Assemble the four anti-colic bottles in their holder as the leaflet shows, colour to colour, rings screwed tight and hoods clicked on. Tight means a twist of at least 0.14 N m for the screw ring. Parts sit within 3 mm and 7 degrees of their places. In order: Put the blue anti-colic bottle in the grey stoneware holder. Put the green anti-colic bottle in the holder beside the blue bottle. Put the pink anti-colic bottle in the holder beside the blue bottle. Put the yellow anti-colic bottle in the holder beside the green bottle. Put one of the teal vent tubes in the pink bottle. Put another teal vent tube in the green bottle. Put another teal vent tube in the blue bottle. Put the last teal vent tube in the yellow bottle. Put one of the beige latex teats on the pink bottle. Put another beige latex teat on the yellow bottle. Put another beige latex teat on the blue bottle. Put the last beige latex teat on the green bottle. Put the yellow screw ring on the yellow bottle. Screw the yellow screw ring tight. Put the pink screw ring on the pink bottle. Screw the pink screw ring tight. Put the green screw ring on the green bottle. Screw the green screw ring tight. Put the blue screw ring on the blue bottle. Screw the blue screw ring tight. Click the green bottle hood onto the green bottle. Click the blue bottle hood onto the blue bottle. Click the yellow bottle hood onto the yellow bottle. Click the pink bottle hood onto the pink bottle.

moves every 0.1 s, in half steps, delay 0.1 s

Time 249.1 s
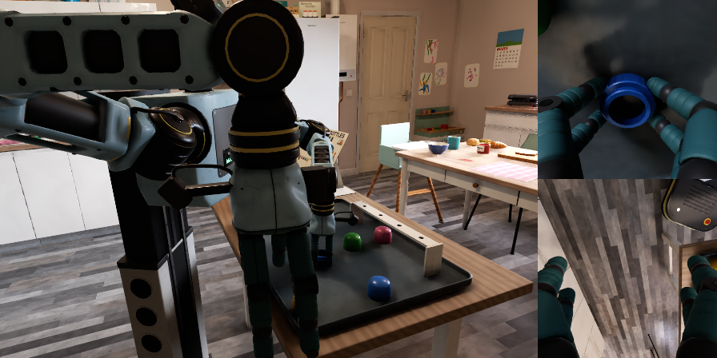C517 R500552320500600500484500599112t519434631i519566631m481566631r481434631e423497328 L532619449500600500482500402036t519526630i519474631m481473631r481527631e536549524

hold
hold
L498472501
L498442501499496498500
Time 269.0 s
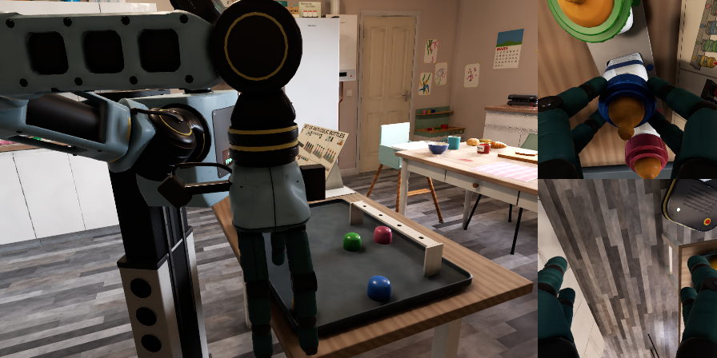C517 R500551320500600500484500599112t519434631i519566631m481566631r481434631e424497328 L507596614500600499600500501036t519526631i519473631m481473631r481527631e453525563

L500500500500648500500
L500502500500648500500
L499502498500648500500e500504500
L499500498500648500500
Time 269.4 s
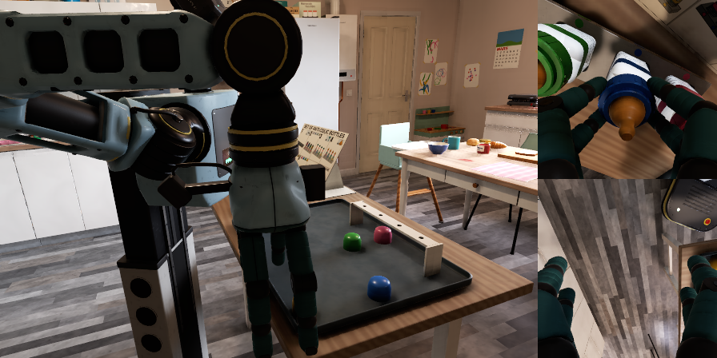C517 R500551320500600500484500599112t519434631i519566631m481566631r481434631e424497328 L507596614499600500568500426036t519526631i519473631m481473631r481527631e453525563

L499500498500644500500e497504499
L500500500500624500500
L500500500500596500500
L500500500500560500500
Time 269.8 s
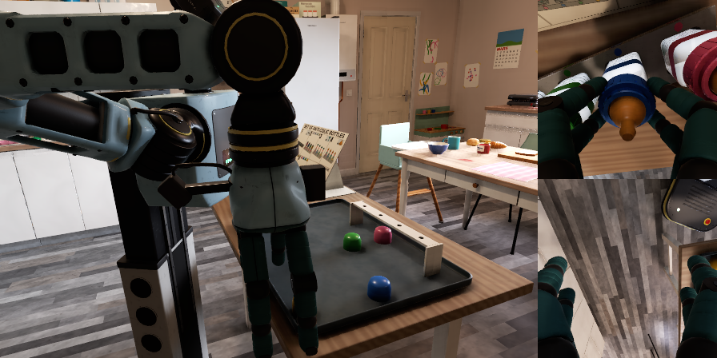C517 R500551320500600500484500599112t519434631i519566631m481566631r481434631e424497328 L507596614499600500497500400036t519526631i519473631m481473631r481527631e452526563

hold
hold
hold
Li501515496m501516496r501484496
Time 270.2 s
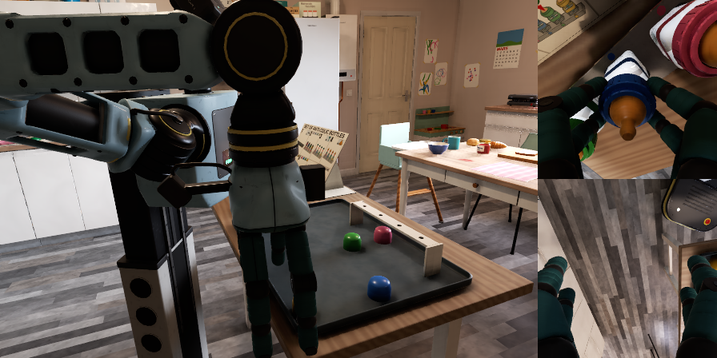C517 R500551320500600500484500599112t519434631i519566631m481566631r481434631e424497328 L507596614499600501479500402036t519526631i519473631m481473631r481527631e453525563

hold
Lt499495499i501508498m501508498r501492498
Lt500499500i500501500m500499500r500501500
Lt500502500i500498500m500498500r500502500
Lt500504500i500496500m500496500r500504500
Lt500508500i500493500m500493500r500507500
Lt499509500i500493500m500492500r500507500
Lt499505500i500496500m500496500r500504500
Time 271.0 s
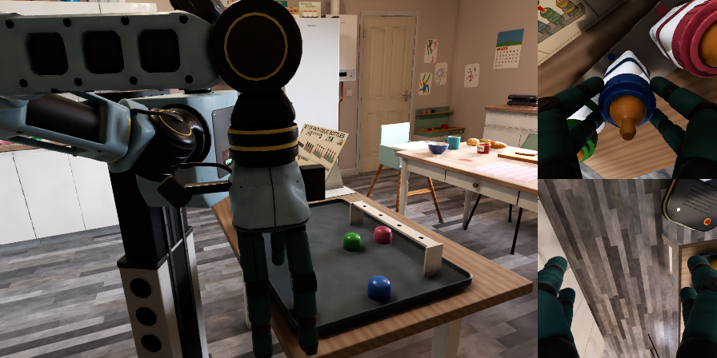C517 R500551320500600500484500599112t519434631i519566631m481566631r481434631e424497328 L507596614500600500479500402048t519532631i519468631m481468631r481532631e453525563

hold
L499486498
L499460498e496494500
L504430486500504500500t500498500i500504500m500504500r500496500e491490496
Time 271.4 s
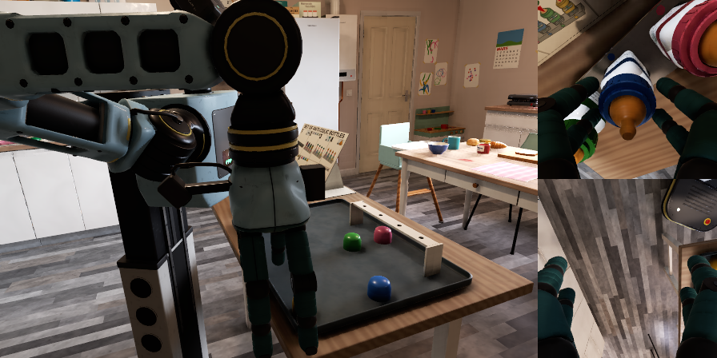C517 R500551320500600500484500599112t519434631i519566631m481566631r481434631e424497328 L507595614499600500478500402054t518535631i519465631m481465631r481535631e452525563

L511406468500512500500t500494500i500509499m500509499r500491499e481482490
L524406433500520500500t500498500i500503500m500503500r500497500e475478489
L536426396498530501500t500501500i500498500m500498500r500502500e468484484
L546454364498538501500e474490487
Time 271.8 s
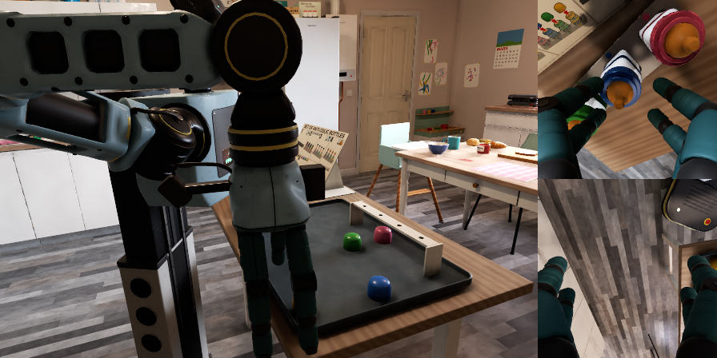C517 R500551320500600499484501599112t519434631i519566631m481566631r481434631e424497328 L510582607500600501472501404045t518532631i519470631m481470631r481530631e448522561

L552482347498546501500e477496488
L553502340497550499500i500498500e493498495
L554516339496554500500e504504502
L554522339496558500500e519502510
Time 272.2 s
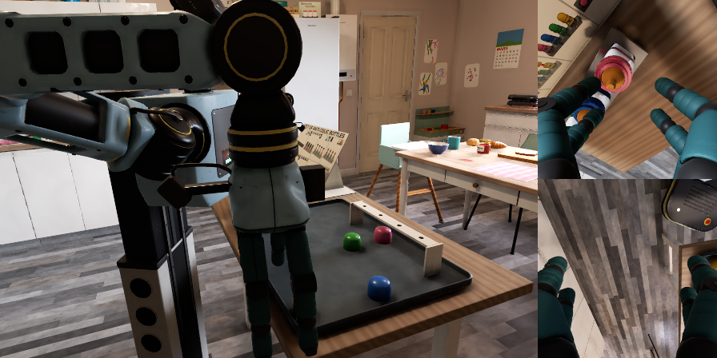C517 R500551320500600500484501599112t519434631i519566631m481566631r481434631e424497328 L518578583500600502448501414051t518534631i519467631m481466631r481533631e445521560

L554526339496560500500e535504517
L555528336497564499500e550502522
L555528336497564499500e567508528
L555528336497566499500
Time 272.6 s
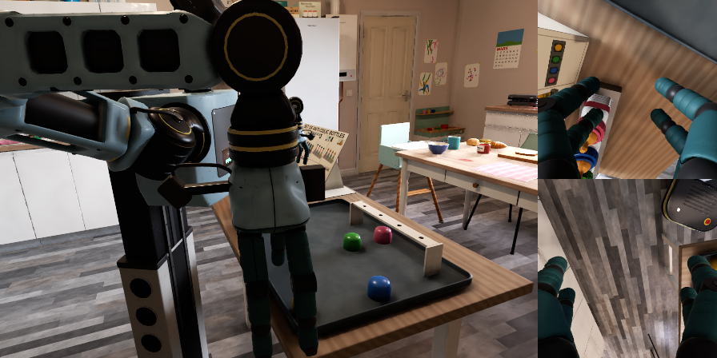C517 R500551320500600500484501599112t519434631i519566631m481566631r481434631e424497328 L527583557500600502423501436052t518534631i519466631m481466631r481533631e453522563

L553526337496566500500
L553526337496566500500
L553526337496566500500
L553526337497564499500
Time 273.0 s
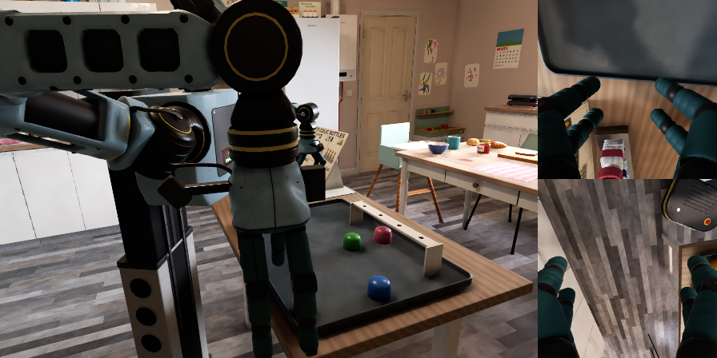C517 R500551320500600500484500599112t519434631i519566631m481566631r481434631e424496328 L536587531499600501405500468052t518534631i519466631m481466631r481533631e473523567

L553526337497564499500
L552528335497562499500
L552528335497558499500
L552526335497556499500
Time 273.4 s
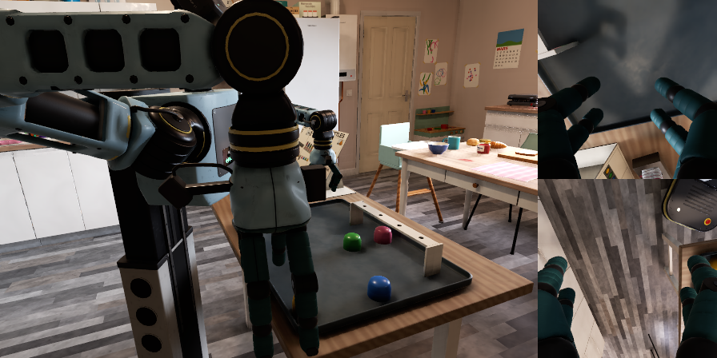C517 R500551320500600499484501599112t519434631i519566631m481566631r481434631e424496328 L545591505499600501400499503052t518534631i519466631m481466631r481533631e502526563

L552526335497552499500e662528404
L549532342497548499500e642524394
L546546353496542498500e620522389
L535558380496532498500e587528403
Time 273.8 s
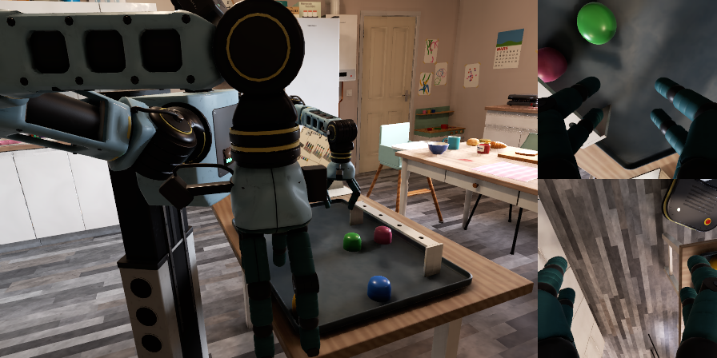C517 R500551320500600499484501599112t519434631i519566631m481566631r481434631e423497328 L553596479499600501405498531052t518534631i519466631m481466631r481533631e526531546

L522566422496522498500
L509556460
L503536485499506498500
hold
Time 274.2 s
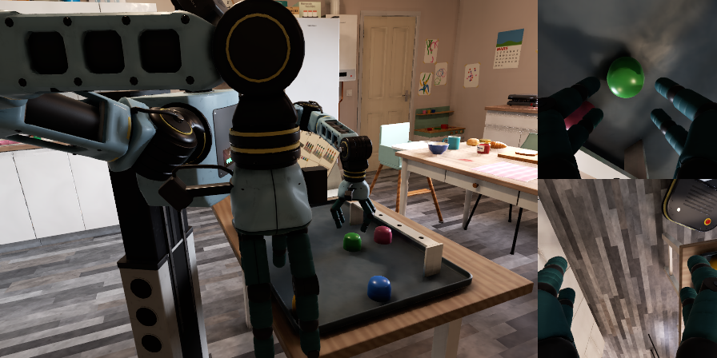C517 R500552320500600500484500599112t519434631i519566631m481566631r481434631e423497328 L557606466499600500409499543052t518534631i519466631m481466631r481533631e533535537

L497506499499502498500
L498502501
hold
L498502501
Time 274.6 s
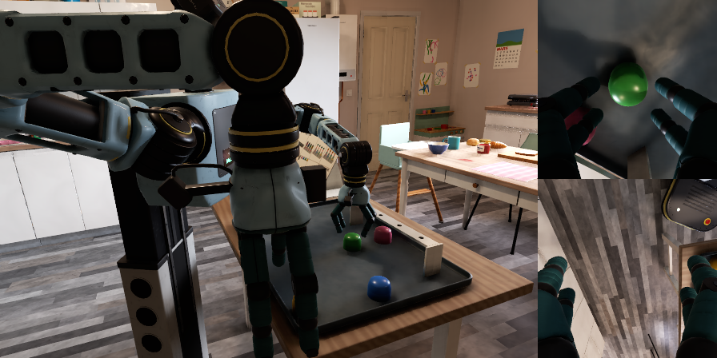C517 R500551320500600500484500599112t519434631i519566631m481566631r481434631e423497328 L557607466500600500410500543052t518534631i519466631m481466631r481533631e533535537

L497518502
L497536502
L498548504499500498500
L498550504
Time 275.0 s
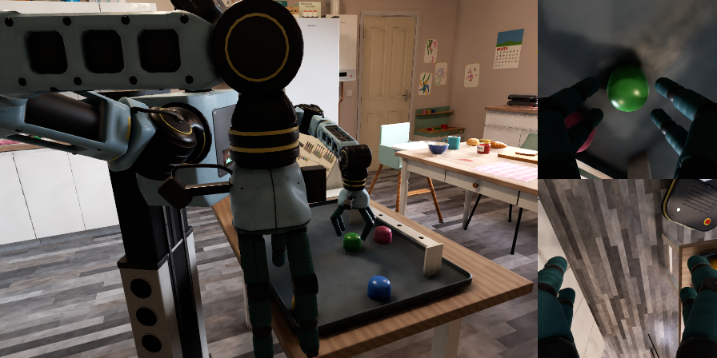C517 R500551320500600500484500599112t519434631i519566631m481566631r481434631e423497328 L557612466500600500410500544052t518534631i519466631m481466631r481533631e533537536

L499542503
L498534501
L498520501
hold
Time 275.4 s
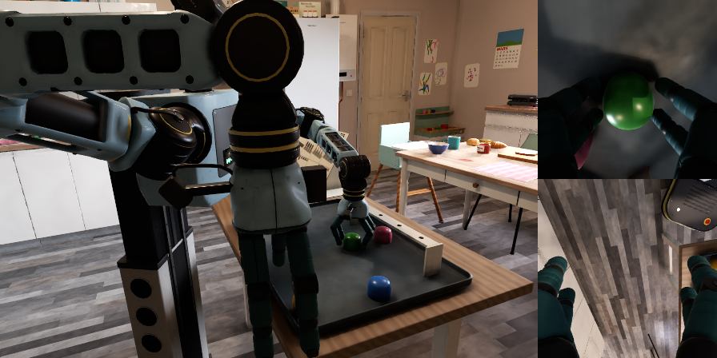C517 R500551320500600500484500599112t519434631i519566631m481566631r481434631e423497328 L557618466500600500410500544052t518534631i519466631m481466631r481533631e533540535

hold
Lt500494500i500506500m500506500r500494500
Lt500488500i500512500m500512500r500488500
Lt500488500i500512500m500512500r500488500
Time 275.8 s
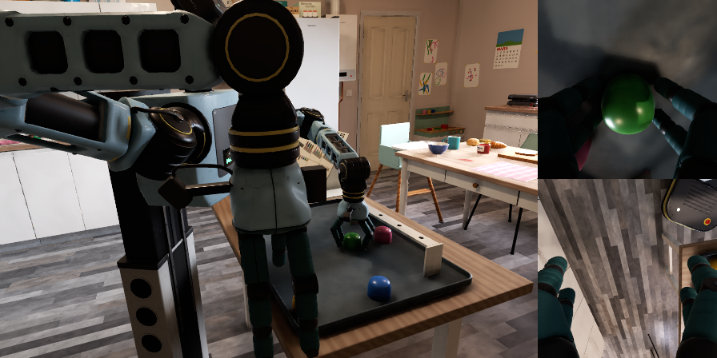C517 R500551320500600500484500599112t519434631i519566631m481566631r481434631e423497328 L557618466500600500410500544042t518529631i519471631m481470631r481529631e533540535

Lt500488500i500512500m500512500r500488500
Lt500497499i500506498m500506498r500495498
L498500501t500490496i500518494m500519494r500483494
Lt500482492i500530487m500530487r500471487
Lt500480492i500531486m500531486r500469486
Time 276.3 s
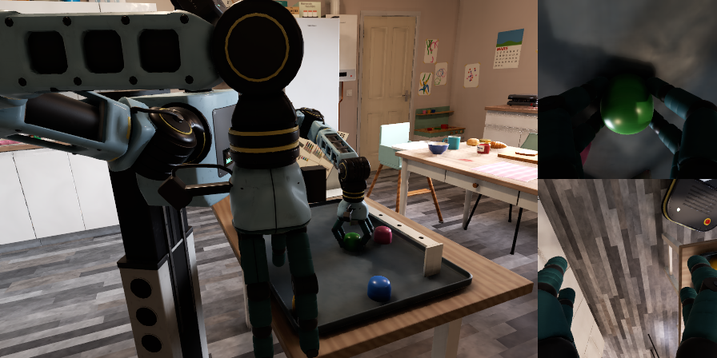C517 R500551320500600500484500599112t519434631i519566631m481566631r481434631e423497328 L557618466500600500410501544032t519524630i519476631m481475631r481524631e533540535

Lr500470487
Lt500482494
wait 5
L498498504
hold
hold
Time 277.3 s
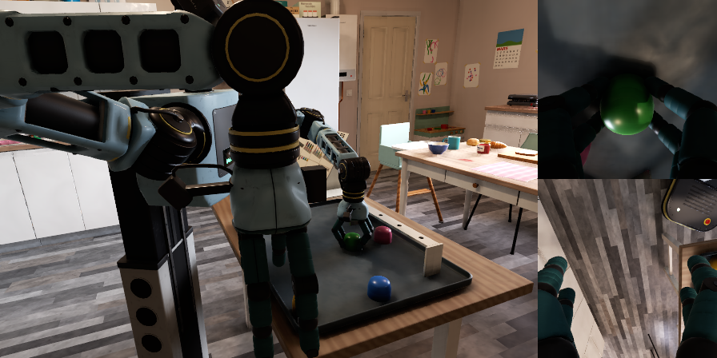C517 R500551320500600500484500599112t519434631i519566631m481566631r481434631e423497328 L557618466500600500410501543031t519523630i519476631m481476631r481524630e533540535

hold
hold
L498474504
L495446512500496500500
L484422544500486500500
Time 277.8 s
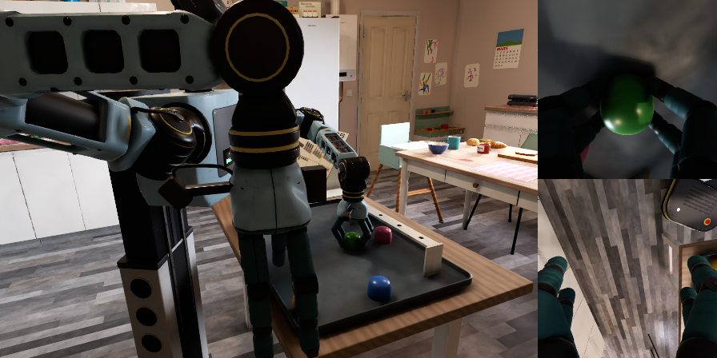C517 R500552320500600500484500599112t519434631i519566631m481566631r481434631e423497328 L557616466501600500410501543031t519523630i519476631m481476631r481524630e533538537

L468416581500474500500
L454426617500462500500
L444440643501452502500
L440454655501444502500
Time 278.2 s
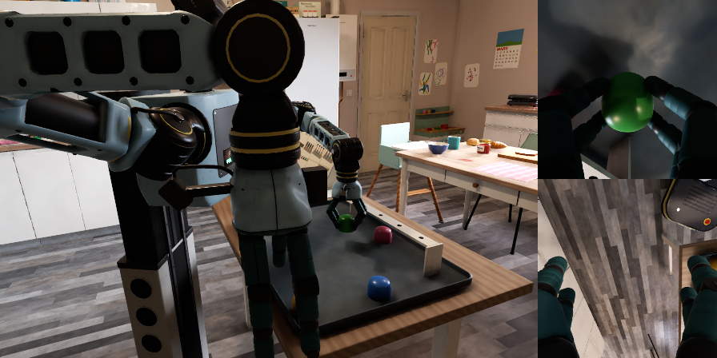C517 R500552320500600500484500599112t519434631i519566631m481566631r481434631e423497328 L552604480501600499405501530031t520523630i519476631m481476630r481524630e520532552

L438460661501440502500t498483494i501529487m501529488r501471487
L438462661501434502500
L437462662501432502500
L436464660502428503500i501529487m501529488r501471487e315468531
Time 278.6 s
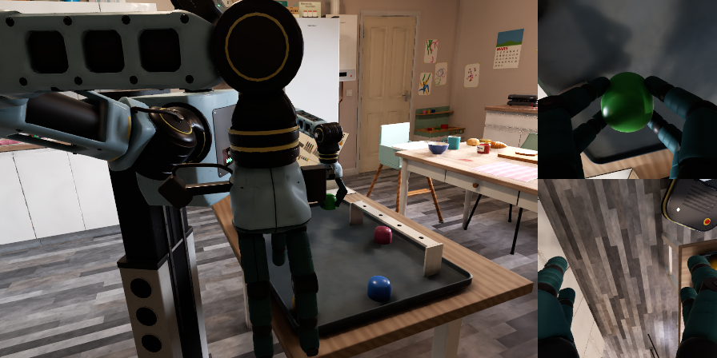C517 R500551320500600500484500599112t519434631i519566631m481566631r481434631e423497328 L543597505501600499400501496031t520523630i519476631m481476630r481524630e492525566

L436464660502426503500i501529487m501529488r501471487e322476508
L436464660501422502500i501529487m501529488r501471487e327484489
L437464662501420502500i501529487m501529488r501471487e343484476
L437464662501420502500i501529487m501529488r501471487e363488466
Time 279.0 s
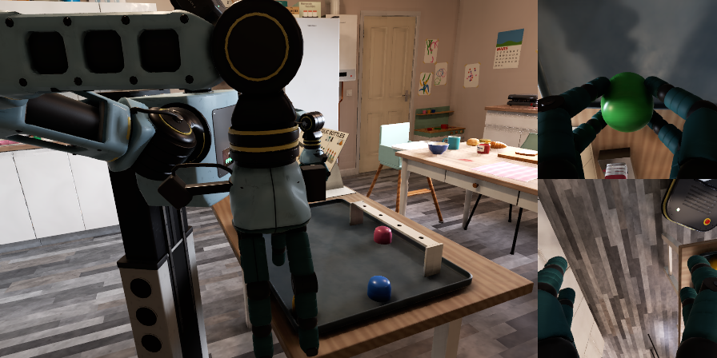C517 R500551320500600500484500599112t519434631i519566631m481566631r481434631e424497328 L534591532501600499410501456031t520523630i519476631m481476630r481524630e463522566

L437464662501420502500i502529487m502529488r502471487e386492462
L437464662501420502500i502529487m502529488r502471487e412492463
L437462662501418502500i502529487m502529488r502471487e433492467
L438462663501420502500i502529487m502529488r502471487e451496475
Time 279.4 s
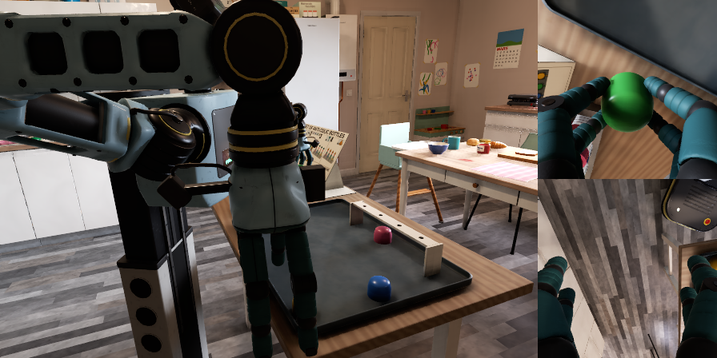C517 R500551320500600500484500599112t519434631i519566631m481566631r481434631e424497328 L524585558501600499438500421031t520523630i519476631m481476630r481524630e447520560

L436462664504422502500i502529487m502529488r502471487e469496483
L438464663503424501500i502529487m502529488r502471487e486496492
L437464662503426501500i502529487m502529488r502471487e496494498
L437462662503428501500i502530487m502529488r502471487e513490506
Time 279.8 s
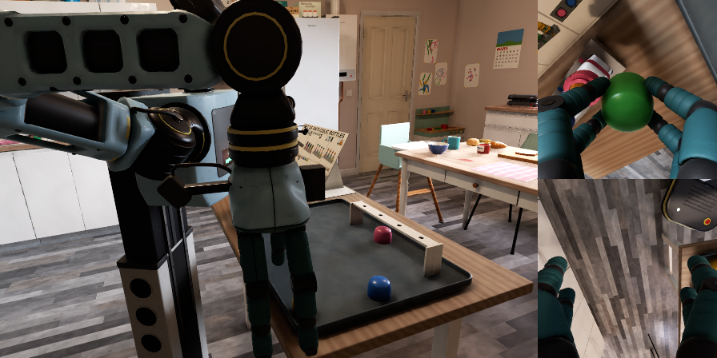C517 R500551320500600500484500599112t519434631i519566631m481566631r481434631e424497328 L515579584500600499477499403031t520523630i519476631m481476630r481524630e443520558

L437462662503432501500i502530487m502529488r502471487e527492514
L437466662504436502500i502530487m502529488r502471487e543494522
L438472661504442502500i502529487m502529488r502471487e561496529
L441492650504448502500i502530487m502529488r502471487
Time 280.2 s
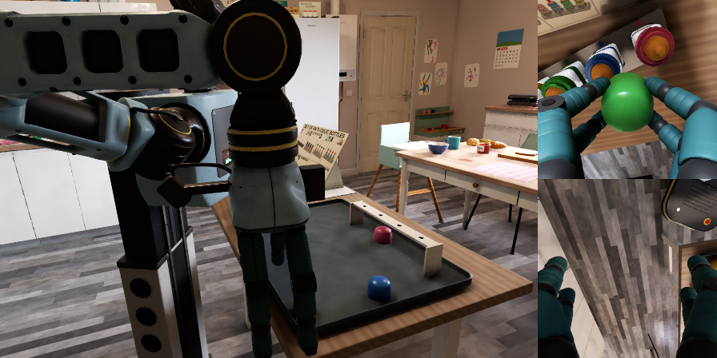C517 R499551320500600500484500599112t519434631i519566631m481566631r481434631e424497328 L505573611500600499515499401031t520523630i519476631m481476630r481524630e449519561

L450516633503456501500i502530487m502529488r502471487
L462540594504468502500i502530487m502529488r502471487
L478552557504480502500i502530487m502529488r502471487
L487540526i502530487m502529488r502471487
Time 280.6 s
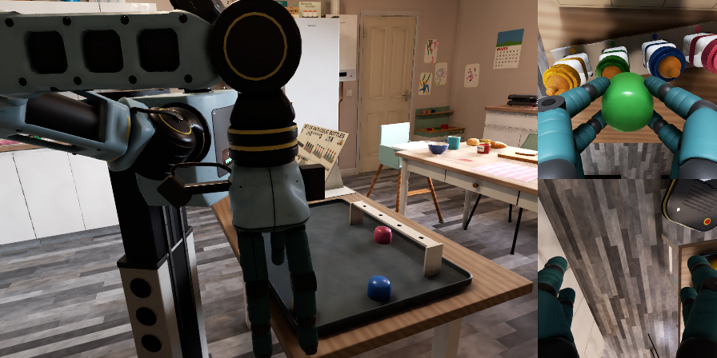C517 R500551320500600500484500599112t519434631i519566631m481566631r481434631e424497328 L498576631500600498537498407031t520523630i519476631m481476630r481524630e461521565

L494522510i502530487m502529488r502471487
Li503530487m503529488r503471487
Li503530487m503529488r503471487
Li503530487m503529488r503471487
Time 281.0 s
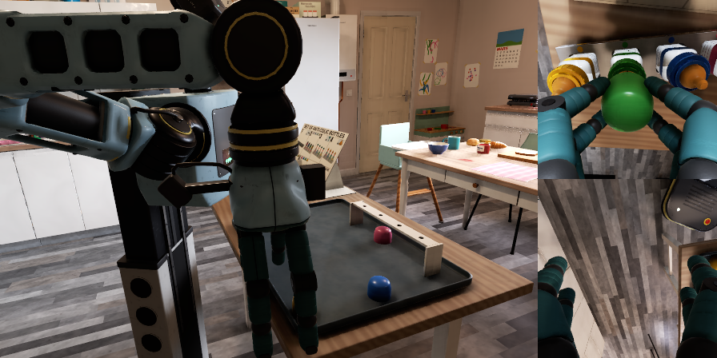C517 R500551320500600500484500599112t519434631i519566631m481566631r481434631e424497328 L497580633499600499540500408031t520523630i519476631m481476630r481524630e462522566

Li503530487m503529488r503471487
Li503530487m503529488r503471487
Li503530487m503529488r503471487
L501498497i503530487m503529488r503471487
Li503530487m503529488r503471487
Lt498483494i503530487m503529488r503471487
Li503530487m503529488r503471487
Li503530487m503529488r503471487
Li503530487m503529488r503471487
Li503530487m503529488r503471487
L499508498498500501500i503530487m503529488r503471487
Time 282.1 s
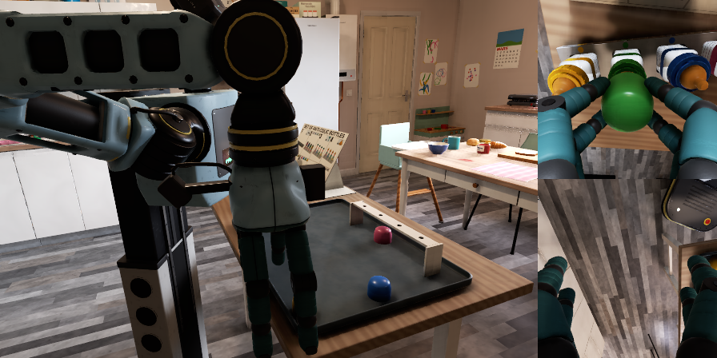C517 R500551320500600500484500599112t519434631i519566631m481566631r481434631e424497328 L497580633499600500540500408031t519523630i519476631m481476630r481524630e462522566

L498524497492500507500i503530487m503529488r503471487
L499538498491500508500i503530487m503529488r503471487
L499544498i503530487m503529488r503471487
L500540500498500504500i503530487m503529488r503471487
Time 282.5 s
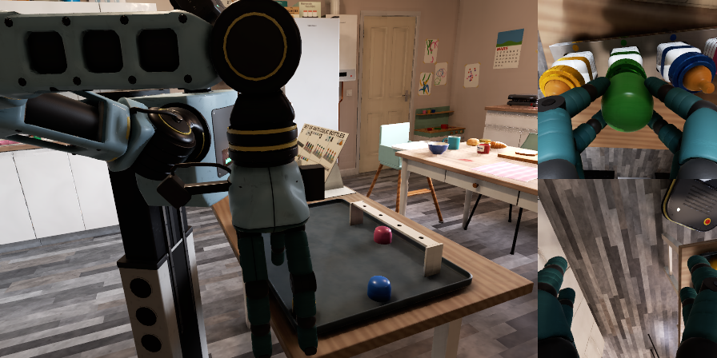C517 R500551320500600500484500599112t519434631i519566631m481566631r481434631e424497328 L497585633496600496540497408031t519523630i519476631m481476630r481524630e466523566

L499534498i503530487m504529488r503471487
L499524498i504530487m504529488r504471487
L499514498i504530487m504529488r504471487
L499504498i504530487m504529488r504471487
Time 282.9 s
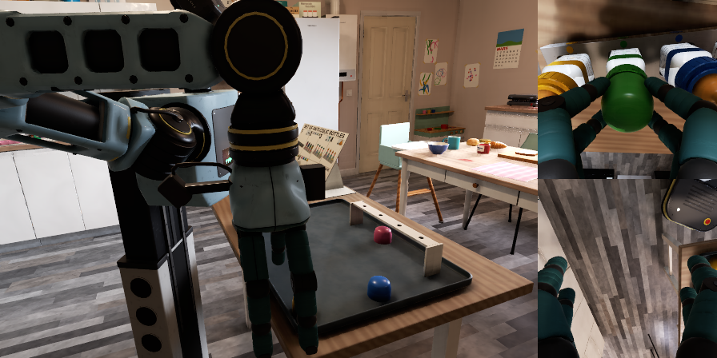C517 R499551320500600500484500599112t519434631i519566631m481566631r481434631e424497328 L496590633496600496540498408031t519523630i519476630m481476630r481524630e467525567

L499500498i504529487m504529488r504471487
L499494498i504529487m504529488r504470487
L499488498i504529487m504529488r504470487
L499486498i504529487m504529488r504470487
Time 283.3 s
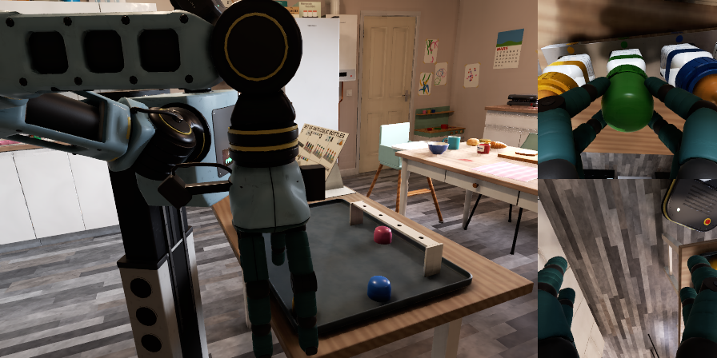C517 R500551320500600499484501599112t519434631i519566631m481566631r481434631e424497328 L497589633496600496540498408031t519523630i519476630m481476630r481524630e466524567

Li504529487m504529488r504470487
Li504529487m504529488r504470487
Li504529487m504529488r504470487
Li504529487m504529488r504470487
Li504529487m504529488r504470487
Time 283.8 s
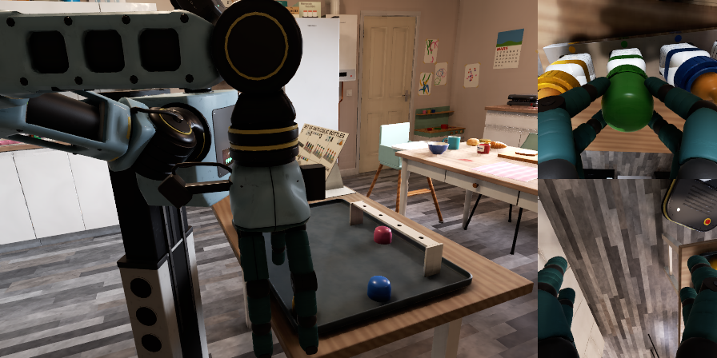C517 R500551320500600499484501599112t519434631i519566631m481566631r481434631e424497328 L497588633496600496540498408031t519523630i519476630m481476630r481524630e466524567

Li504529487m504529488r504470487
L500502496i504529487m504529488r504470487
L500506496i504529487m504529488r504470487
L498510497i504529487m504529488r504470487
L498508497t499487496i503523491m503522492r503477491
Lt499496499i501508498m501508498r501492498
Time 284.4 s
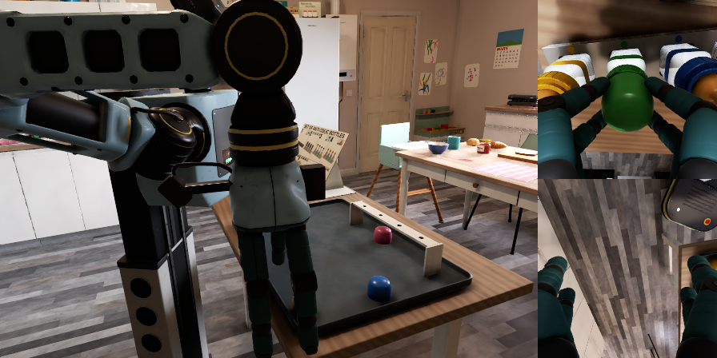C517 R500551320500600500484501599112t519434631i519566631m481566631r481434631e424497328 L497589633496600496540498408031t519523630i519476630m481476630r481524630e467524567

Lt500501500i500499500m500499500r500501500
Lt500503500i500497500m500497500r500503500
Lt500505500i500495500m500495500r500505500
Lt499509500i500491500m500491500r500509500
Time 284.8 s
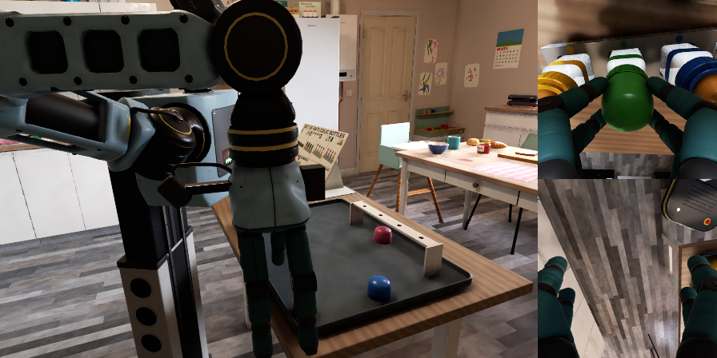C517 R500551320500600500484500599112t519434631i519566631m481566631r481434631e424497328 L496590633496600496540498408037t520526630i519473630m481474631r481527631e467525567

Lt499508501i500491500m500492500
Lt499505501i500495500m500495500r500505500
L499494498
L499474498
